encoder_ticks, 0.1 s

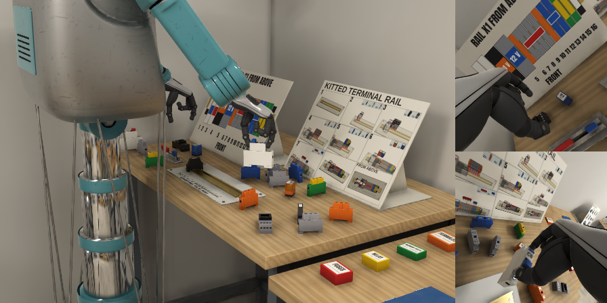R joints 33 18 -69 96 1 -106 110, 398 -131 960, 0 -1 -100, 66 -75 1, 25, tips 15 19 124, 16 73 125, 6 45 63. L joints -7 39 -16 109 16 -54 30, 382 308 948, 0 0 -100, -100 1 0, 40, tips 15 -9 124, 16 -84 125, 6 -44 74. Torso joints 519. Base. Camera -501 -1506 1402, 48 83 -27, 86 -50 0
2418,2255,1262,3137,2056,843,3294,25,15,19,124,16,73,125,6,45,63,1965,2495,1860,3293,2233,1430,2394,40,15,-9,124,16,-84,125,6,-44,74,519,0,0,2048

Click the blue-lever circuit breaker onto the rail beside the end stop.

2427,2207,1200,3145,2038,868,3242,10,17,41,119,18,51,119,6,45,63,1965,2494,1860,3291,2233,1432,2393,40,16,-9,124,16,-84,125,6,-44,73,519,0,0,2048
